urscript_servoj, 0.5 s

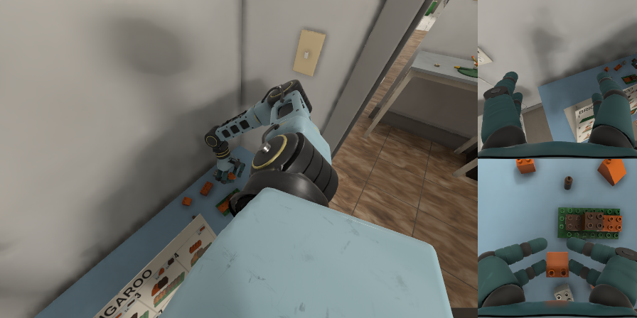R joints 39 80 -79 87 95 -73 -66, 271 -462 55, -39 14 -91, 36 93 -1, 22, tips 19 -20 109, 19 19 109, -19 21 110, -19 -21 110. L joints 11 37 25 141 -104 97 -93, 423 237 438, 63 -52 -58, -63 -78 1, 112, tips 19 66 131, 19 -66 131, -19 -66 131, -19 66 131. Torso joints 757. Base. Head -67 50. Camera 83 -72 713, 25 -59 -76, -92 -39 0
servoj([0.6883, 1.3985, -1.3800, 1.5217, 1.6508, -1.2732, -1.1488]) # right
rq_move(204) # right
set_thumb([0.019, -0.020, 0.109]) # right
set_index([0.019, 0.019, 0.109]) # right
set_middle([-0.019, 0.021, 0.110]) # right
set_ring([-0.019, -0.021, 0.110]) # right
servoj([0.1997, 0.6386, 0.4376, 2.4601, -1.8119, 1.6946, -1.6201]) # left
rq_move(0) # left
set_thumb([0.019, 0.066, 0.131]) # left
set_index([0.019, -0.066, 0.131]) # left
set_middle([-0.019, -0.066, 0.131]) # left
set_ring([-0.019, 0.066, 0.131]) # left
set_torso([0.757])
set_base([0.000, 0.000, 0.0000])
set_head([-1.1651, 0.8694])

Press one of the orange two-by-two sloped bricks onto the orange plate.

servoj([0.5868, 1.5335, -1.3753, 1.6844, 1.9300, -0.9668, -0.5704]) # right
set_thumb([0.019, -0.019, 0.110]) # right
set_middle([-0.019, 0.009, 0.102]) # right
set_ring([-0.019, -0.008, 0.102]) # right
set_base([0.000, 0.000, -0.0004])
set_head([-1.1624, 0.8692])
